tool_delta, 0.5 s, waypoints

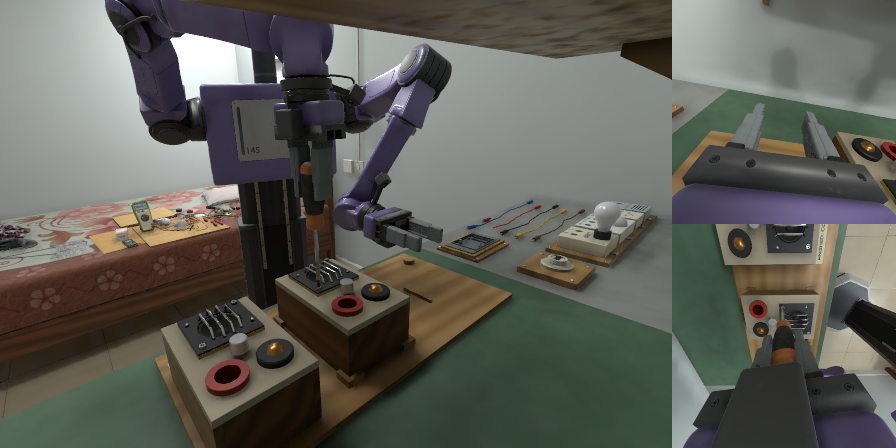R -38 111 494, 0 100 0, -76 1 65, 30. L 161 235 597, 63 6 -77, -77 0 -63, 54. Camera 1184, -1 32 95, 100 4 0

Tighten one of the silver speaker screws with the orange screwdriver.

R500500493500500478471 L500500501500500500500
